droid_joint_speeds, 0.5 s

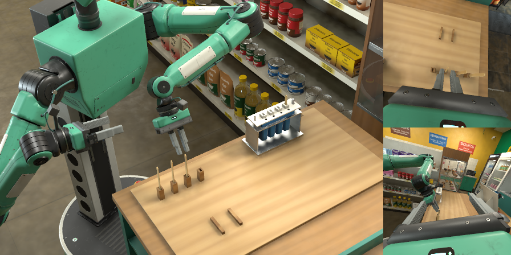R joints 10 51 27 132 -59 65 -47, 425 -283 376, 39 92 -7, 86 -34 38, 110. L joints 104 13 -103 121 -118 75 95, 486 -74 161, 52 -20 -83, -35 -94 0, 16. Torso joints 637. Base. Camera 1350 -999 1316, -51 57 -64, 78 63 -5

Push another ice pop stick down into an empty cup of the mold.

[0.00, 0.00, 0.00, 0.00, 0.00, 0.00, 0.00, 0.00, -0.07, -0.03, -0.05, -0.08, -0.07, -0.04, -0.02, 0.86, 0.000, 0.000, 0.000, 0.000]
